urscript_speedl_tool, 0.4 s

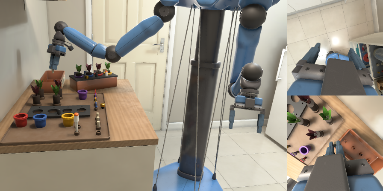R -491 335 1364, -17 95 -28, -87 -2 49, 11. L 420 418 873, -9 93 -36, -97 0 25, 94. Base. Camera 495, 2 33 94, 100 -5 0

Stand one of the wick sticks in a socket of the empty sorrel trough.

speedl(in_tool([-0.098, 0.115, 0.118, 0.06, -0.03, 0.00]), a=5) # right
rq_move(229) # right
speedl(in_tool([0.000, 0.000, 0.000, 0.00, 0.00, 0.00]), a=5) # left
rq_move(0) # left
set_base([0.000, 0.000, 0.000])
